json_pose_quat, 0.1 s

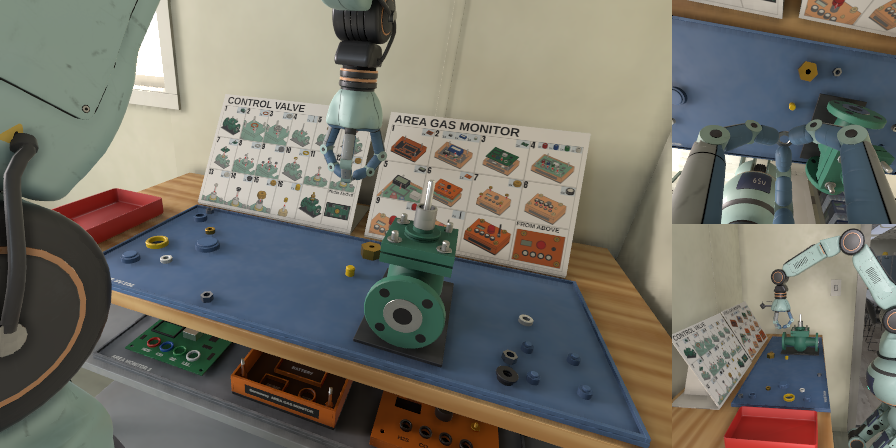R 492 -50 1043, 0 1 -100, -33 -95 -1, 14, tips 0 -15 133, 13 7 133, -13 7 133. Base. Camera -106 -242 1238, 86 30 -41, 36 -93 6
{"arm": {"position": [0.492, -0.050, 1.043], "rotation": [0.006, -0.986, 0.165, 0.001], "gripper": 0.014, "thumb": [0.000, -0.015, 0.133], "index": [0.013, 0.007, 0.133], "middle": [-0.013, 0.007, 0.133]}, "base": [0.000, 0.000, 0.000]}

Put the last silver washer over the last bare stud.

{"arm": {"position": [0.480, -0.097, 1.065], "rotation": [0.001, -0.988, 0.154, 0.002], "gripper": 0.000, "thumb": [0.000, -0.012, 0.130], "index": [0.008, 0.004, 0.130], "middle": [-0.008, 0.005, 0.130]}}
